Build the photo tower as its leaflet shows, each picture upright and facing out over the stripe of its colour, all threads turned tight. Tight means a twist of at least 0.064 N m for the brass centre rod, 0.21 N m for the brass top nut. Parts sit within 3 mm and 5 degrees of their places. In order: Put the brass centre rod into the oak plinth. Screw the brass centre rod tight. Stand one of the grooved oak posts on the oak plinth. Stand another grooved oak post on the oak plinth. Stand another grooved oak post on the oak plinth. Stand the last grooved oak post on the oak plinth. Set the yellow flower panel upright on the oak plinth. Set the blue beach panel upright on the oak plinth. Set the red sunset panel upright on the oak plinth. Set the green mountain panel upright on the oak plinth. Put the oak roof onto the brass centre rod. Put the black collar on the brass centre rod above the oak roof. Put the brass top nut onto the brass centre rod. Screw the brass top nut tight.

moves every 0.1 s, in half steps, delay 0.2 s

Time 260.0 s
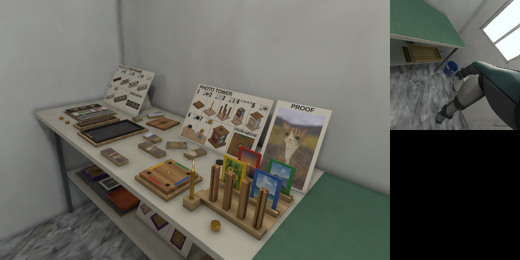C523 R524591236500600499597500478096t515488623i521606624m504606625e409527259

hold
R500498500
R500490500e500490500
R500480500e500480500
R500472500e500470500
R500464500e500464500
R500454500e500458500
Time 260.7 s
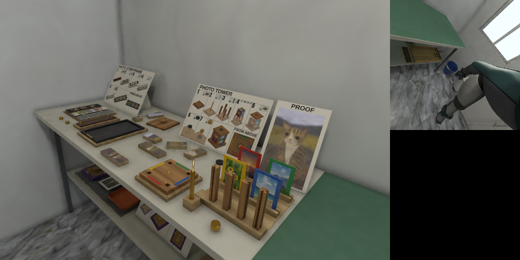C523 R524588236500600499597500478096t515488623i521606624m504606625e409524259

R500446500e498456501
R500448500e498456501
R500456500e500458500
R500460500e500458500
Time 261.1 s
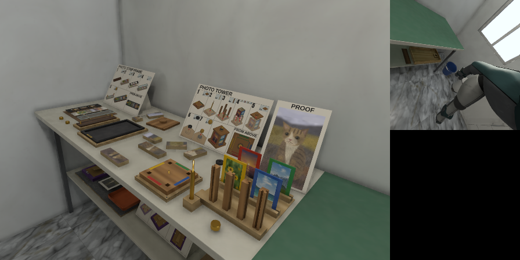C523 R524577236500600499597500478096t515488623i521606624m504606625e409515259

R500458500e500458500
R500456500e500458500
R500458500e500458500
R500458500e500458500
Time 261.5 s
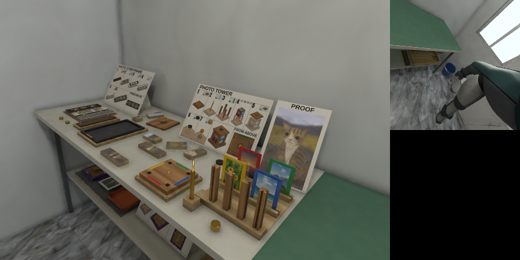C523 R524569236500600499597500478096t515488623i521606624m504606625e409506259

R500460500e500458500
R500460500e500458500
R500458500e500458500
R500458500e500458500
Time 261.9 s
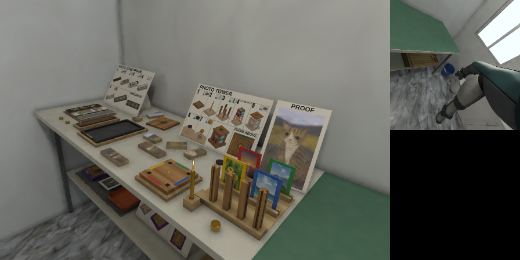C523 R524560236500600499597500478096t515488623i521606624m504606625e409497259

R500456500e500458500
R500460500e500458500
R500460500e500458500
R500458500e500458500
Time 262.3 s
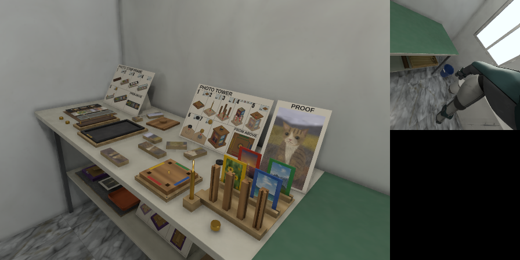C523 R524551236500600499597500478096t515488623i521606624m504606625e409488259

R500458500e500458500
R500456500e500458500
R500458500e500458500
R500458500e500458500
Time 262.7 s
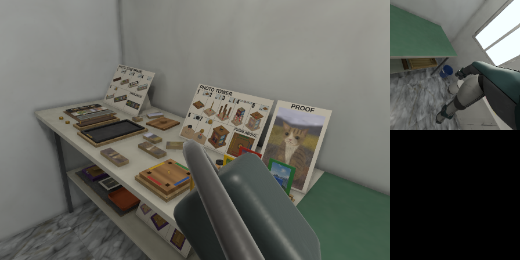C523 R524543236500600499597500478096t515488623i521606624m504606625e409479259

R498460501e500458500
R500460500e500458500
R500462500e500458500
R500470500e502458499
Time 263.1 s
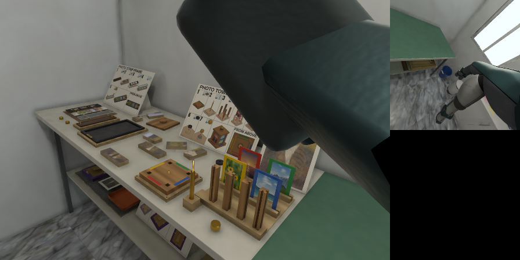C523 R524534236500600499597500478096t515488623i521606624m504606625e409470259

R500480500e500470500
R500488500e500486500
hold
hold
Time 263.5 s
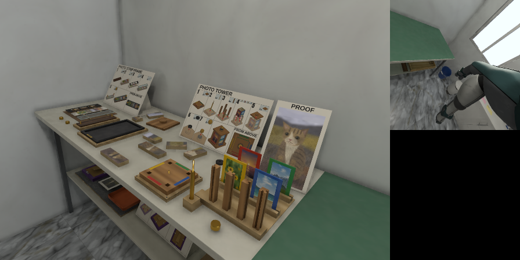C523 R524528235500600499597500478096t515488623i521606624m504606625e409464259

hold
Rm500498500
R500500500i498500500m500481499
Ri496500500m500456485
Ri495500500m501445462
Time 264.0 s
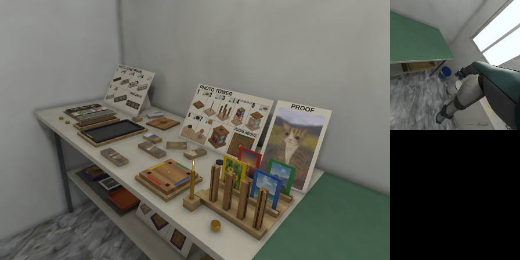C523 R524528235500600499597500478096t515488623i521606624m504601625e409464259

Rm502458456
Ri498500500m502482468
hold
Rm501499493
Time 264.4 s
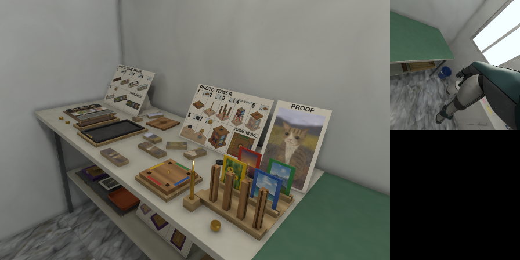C523 R524528235500600499597500477072t515488623i516604624m506544582e409464259

Rt500501500i499499500
R506506506t500511501i499489501
R517518514500498500500t500514501
R533532525502496499500t500515501i500486501
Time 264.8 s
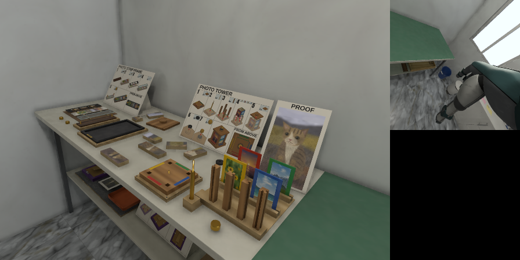C523 R524529236500600499598500478062t515494624i515598625m507543575e410464259

R545544536502496499500t500513500i500487500
R552556546504494499500t500513500i500487500
R554562552504494499500t500513500i500488500
R552566557504494499500t500512500i500488500
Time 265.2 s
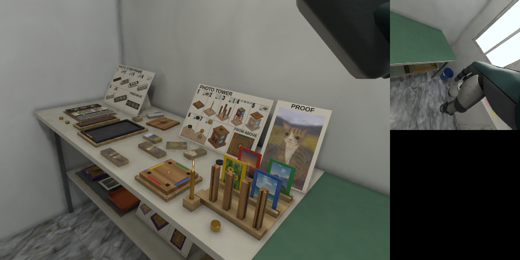C523 R532537243500600501598500481040t515509624i515584625m507543575e418469260

R550566558503494497500t500510500i500495500
R546568559503494497500t500502500i500495500
R542570560504494499500t500502500i500497500
R539570563504494499500m500500499
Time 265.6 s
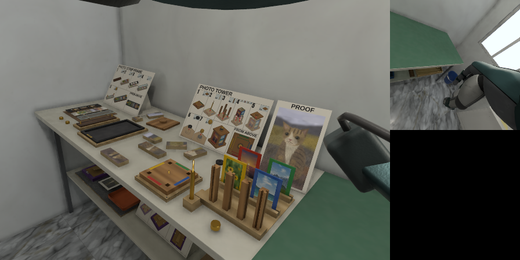C523 R543551255500600503599500485023t515521624i515574625m507543575e428477263

R535570564504494499500t501512498i502488498m500500497
R530568560504494499500t500505499i501494499m499500499
R526562555t501513497i502488497m500500498
R518548545502496499500t499495501i499506501m500500502
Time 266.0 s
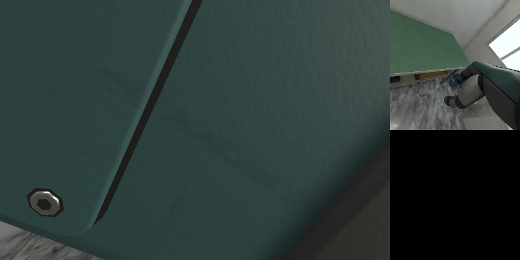C523 R551568269500600506599501490012t516527623i516565624m506543573e437486267

R512534532501496497500
R506520519
hold
hold
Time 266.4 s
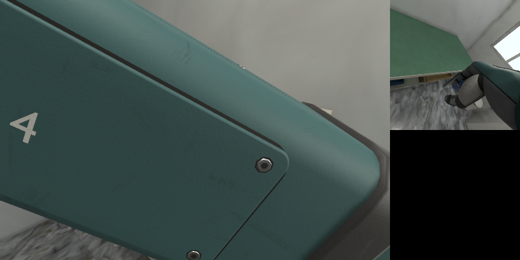C523 R553574274501600507600500492018t515524624i516570625m507543575e441491269

hold
hold
B500500503
B501500512
B503500525
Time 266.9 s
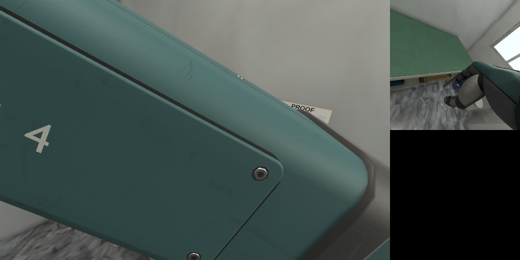C523 R553574275501600507600500492020t515522624i515571625m507543575e441491269

R499500504 B504500538
B505500549
R499500503 B505500559
B506500567
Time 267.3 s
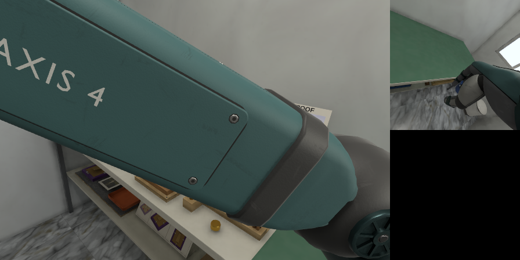C523 R550575300500600507600500504020t515522624i515571625m507543575e440491279

B507501573
R501498502 B508501577
B508501579
R498500501 B508501579
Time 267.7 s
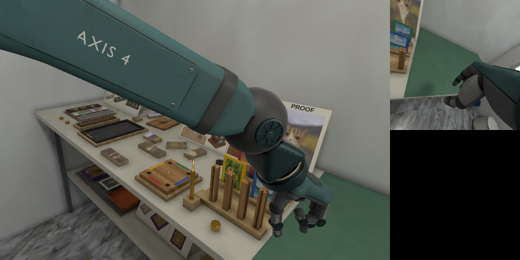C523 R538574343498600507597500526020t515522624i515571625m507543575e435491297

B508501577
B507501572
B506500566
B505500558
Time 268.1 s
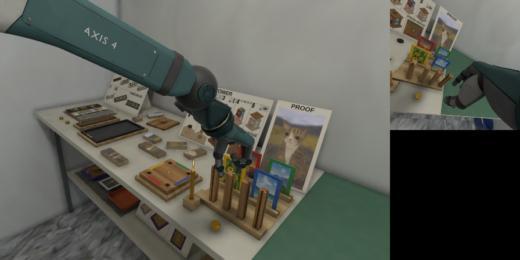C523 R516575382497600506589500546020t515522624i515571625m507543575e425491315

R501498497 B505500549
B504500537
B503500525
R502500499 B501500512
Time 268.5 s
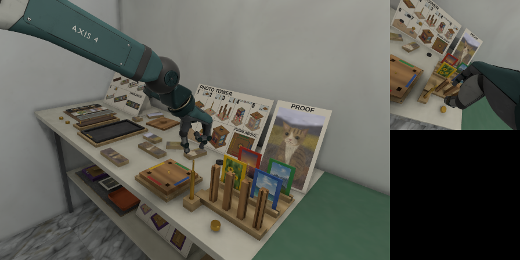C523 R500574401496600506582500557020t515522624i515571625m507543575e417491325

R501500497
hold
R500500500
hold
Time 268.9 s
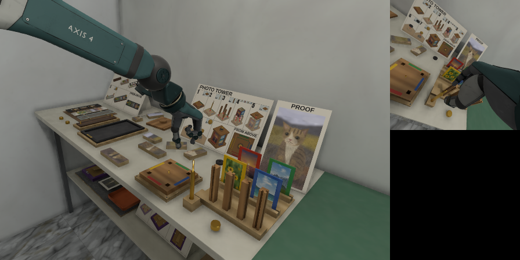C523 R498574403496600506581500559020t515522624i515571625m507543575e416491326

hold
R502514499
R506530498
R508546498
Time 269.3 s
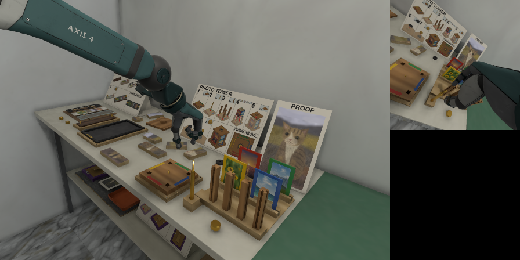C523 R498576403496600506581500558020t515522624i515571625m507543575e416491327

R510552497500502500500
R508544498
R505532496
R504516499
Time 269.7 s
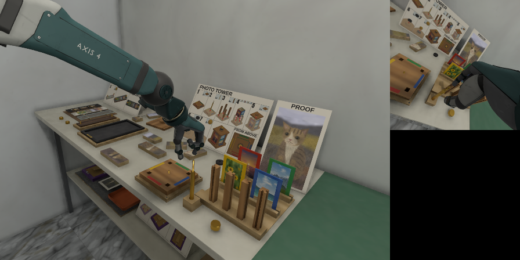C523 R500585403496600506582500558020t515522624i515571625m507543575e419496328

hold
R500500500
hold
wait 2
R511502509
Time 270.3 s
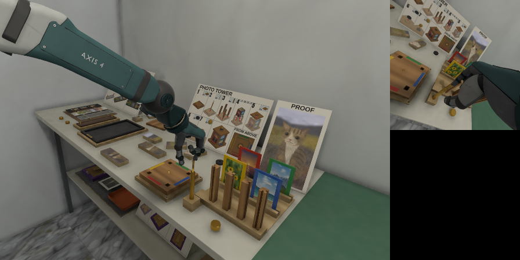C523 R500587403496600506582500558020t515522624i515571625m507543575e420497328

R523506518
R522520516
R514530510
R506536505
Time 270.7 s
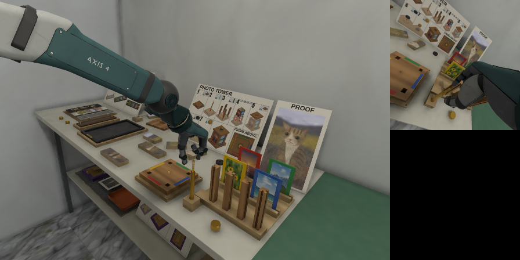C523 R504590406496600505582500558020t515522624i515571625m507543575e422503330

R501538502
R500538500
R500538500
R500534500
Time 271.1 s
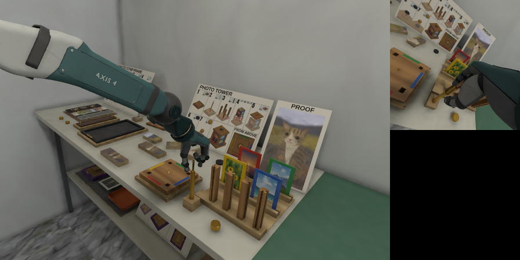C523 R504597406496600506582500558020t515522624i515571625m507543575e423508332

R499528498
R499516498
hold
hold
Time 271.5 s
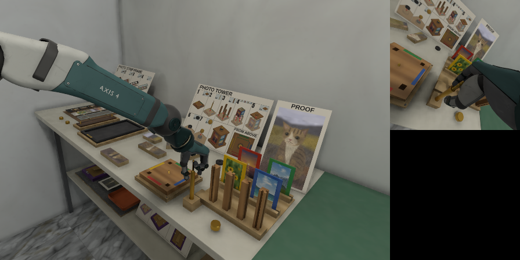C523 R504603406496600506582500558020t515522624i515571625m507543575e424511332

Rt501506500i500496500
hold
Rt500506500i499496500
Rt500505500i500496500
Rt500504500i500495500
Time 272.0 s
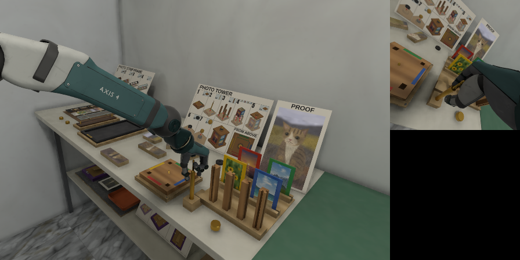C523 R504603406496600506582500558013t515527624i515568625m507543575e424511332

Rt500504500i500495500
Rt499504500i500495500
Rt500504500i501495500
Rt500504500i501495500
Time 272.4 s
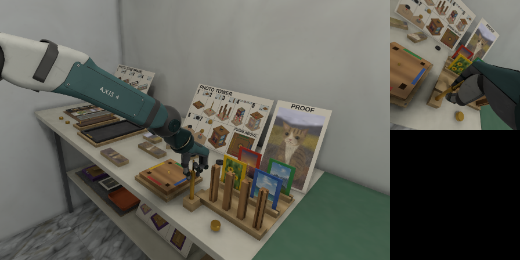C523 R504603406496600506582500558006t515532624i515562625m507543575e424511332

Rt500501500i500498500
Rt500505498i500495498m500500499
Rt501510496i501490496m500500497
Rt501515495i502486495
Rm500500497
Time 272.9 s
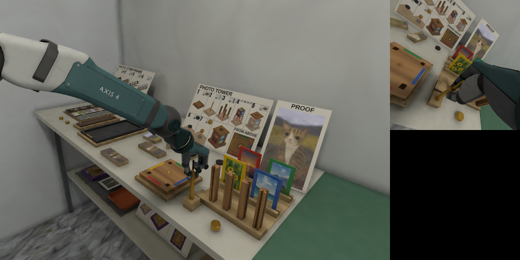C523 R504603406496600506582500558001t515535624i516558625m507543573e424511332

Rm500500497
Ri502487495m500500497
Rm500500497
Rm500500497
hold
R499500503m500500497
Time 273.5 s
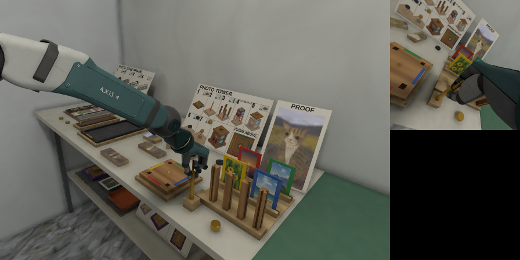C523 R504603406496600506582500558000t515536624i516558625m507544567e424511332

hold
R498498501t502514495m500500497
hold
hold
Rm500501498
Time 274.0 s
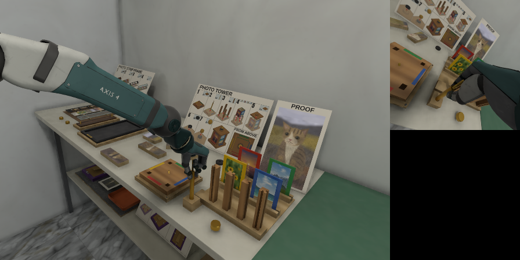C523 R504603406496600506582500558000t515536624i516558625m507544564e424511332

R500488500
R500470500
R500454494
R500444485500502500500i502486495
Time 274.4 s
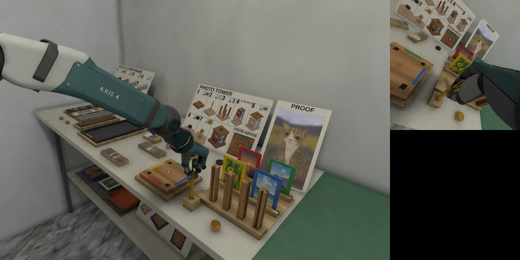C523 R504600406496600506582500558001t515536624i516558625m507545563e424509332

R502452461500506500500
R505470429501510502500
R506482406501514502500
R507484395500514500500
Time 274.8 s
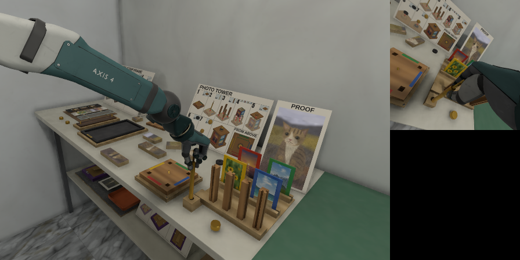C523 R504592400497600506583499555001t515536624i516558625m507545562e422499327

R508486393500514500500
R507486391498516501500
R507486391499516503500
R507486391500518500500
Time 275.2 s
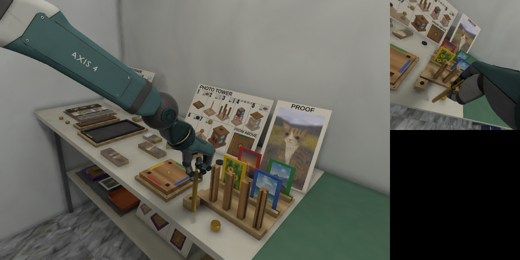C523 R506589379497600507589499546001t515536624i516558625m507545562e421488317

R507486391500518500500
R509486390500518500500
R509486390498518501500
R509486390499518503500
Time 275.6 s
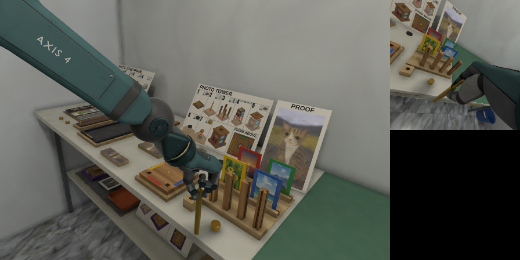C523 R508586354499600508594499533001t515536624i516558625m507545562e419481307

R507486391500520500500
R507486391500520500500
R508486394500518500500
R507488403498518501500
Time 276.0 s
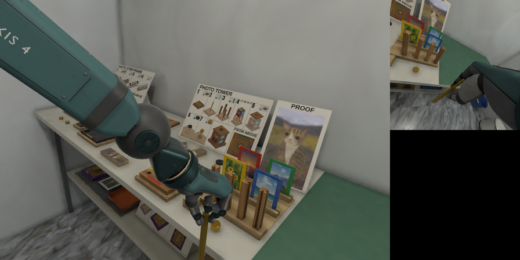C523 R509583331499600509598499519001t515536624i516558625m507545562e417476297

R506490420500514500500
R505492442500510500500
R503496463500506500500
hold
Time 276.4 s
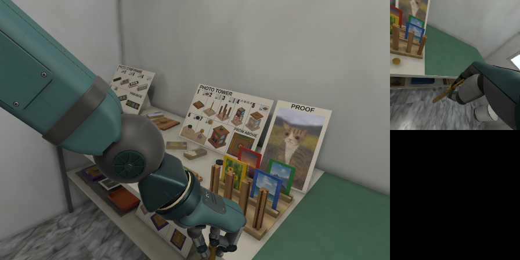C523 R511581315500600509600499509001t515536624i516558625m507545562e416473291

hold
hold
R499498498
hold
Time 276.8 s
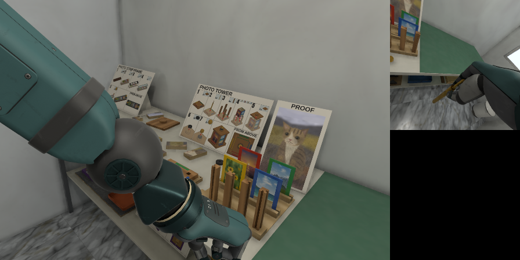C523 R511581313500600509600499508001t515536624i516558625m507545562e416473290

R500498500500500500500 B502500501
B508500502
B518500503
B527500505
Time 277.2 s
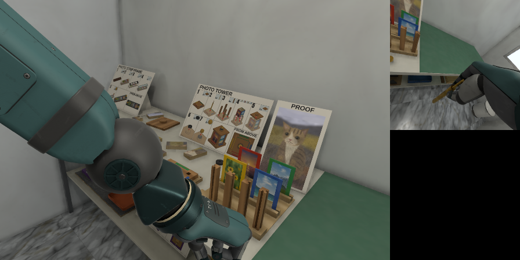C523 R511581314500600509600499508001t515536624i516558625m507545562e415473292

B536500507
B544500509
B552500509
B558501511
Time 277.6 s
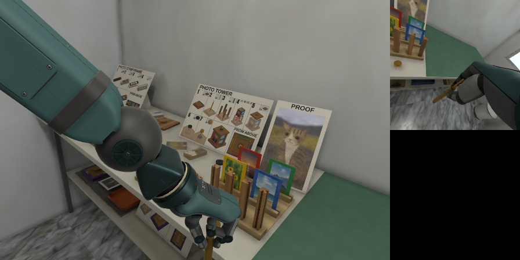C523 R509581328500600509600499509001t515536624i516558625m507545562e413473307

B563501512
B567501512
B570501511
B572501513
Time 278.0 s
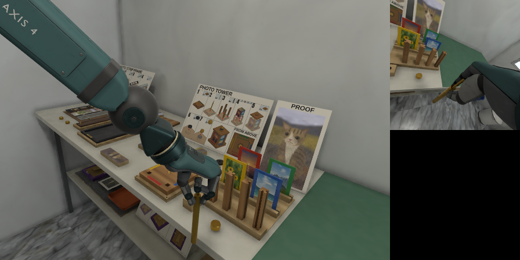C523 R503581358500600509599499512001t515536624i516558625m507545562e408473334

B572501512
B570501512
B568501512
B565501511
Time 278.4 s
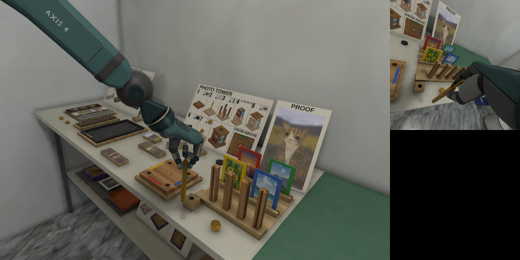C523 R495581397500600508599499517001t515536624i516558625m507545562e401473365

B560501510
B553500509
B546500508
B539500507
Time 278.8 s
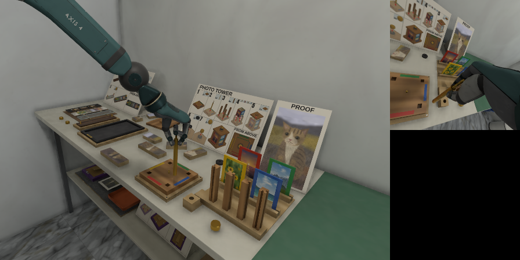C523 R488581424499600508598499519001t515536624i516558625m507545562e395473392

B530500506
B520500504
B511500502
hold
